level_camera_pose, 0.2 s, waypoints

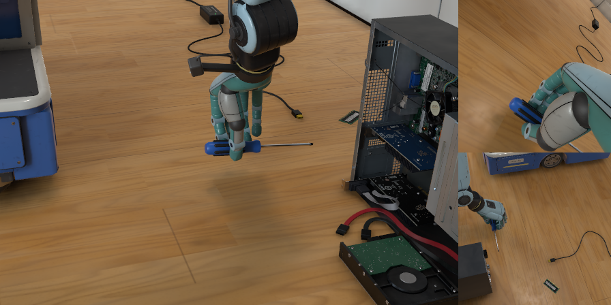R 18 500 951, 8 99 -9, -31 11 95, 18, tips 18 38 147, 25 74 149, 5 75 149, -14 73 145, -32 73 130. Camera 573, 1 47 88, 100 -3 0
R505625488508599491469511595018t500500500i500500500m500500500r500500500l500500500

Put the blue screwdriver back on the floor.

R502633491510599504470499595004t499518494i500491497m500496498r500497499
